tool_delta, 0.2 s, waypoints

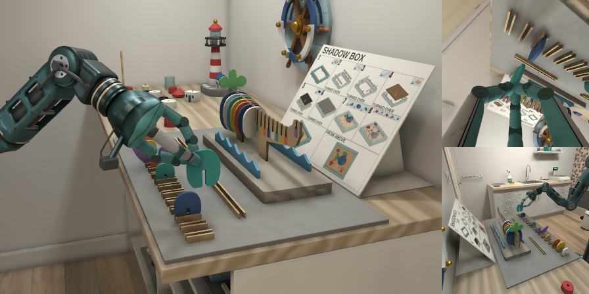R -54 269 762, 72 65 24, -32 0 95, 1, tips 0 -13 152, 6 3 150, -5 3 151. Base. Camera 406, 0 32 95, 100 0 0

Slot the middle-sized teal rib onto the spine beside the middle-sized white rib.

R465539509500500500522t500526483i474485478m525484478 B500500500
